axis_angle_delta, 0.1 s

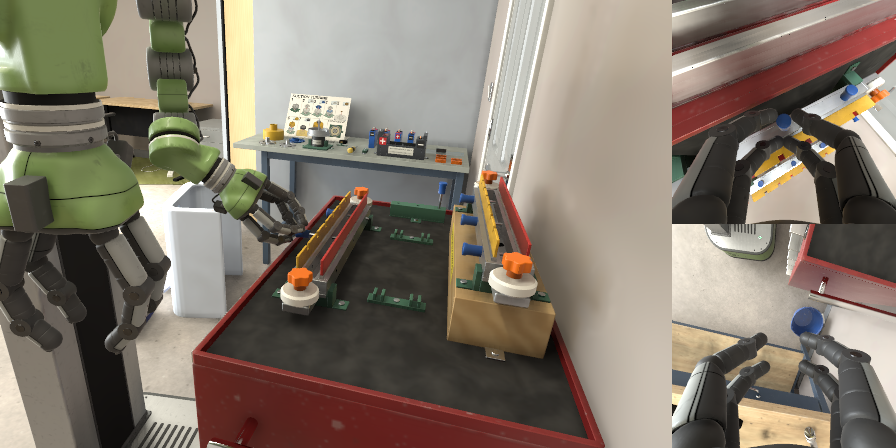R 358 -519 1100, -1 0 -100, 99 14 0, 35, tips 19 -26 147, 18 26 147, -18 25 147, -18 -25 147. L 432 -67 1012, 76 24 -61, 13 86 50, 14, tips 19 15 147, 18 -15 147, -18 -7 148, -18 7 148. Base. Camera 583 -791 1315, -9 92 -37, 99 12 5

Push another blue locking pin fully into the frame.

right position: 0.0 0.0 0.0; gripper: 3.6; thumb: 0.0 0.0 0.0; index: 0.0 0.0 0.0; middle: 0.0 0.0 0.0; ring: 0.0 -0.1 0.0
left position: 0.0 0.1 0.1; rotation: 0.09 0.60 0.79 0.1; gripper: 0.9; thumb: 0.0 0.0 0.0; index: 0.0 0.6 0.0; middle: 0.0 0.2 -0.1; ring: 0.0 -0.2 -0.1
base: 0.0 0.0 0.0
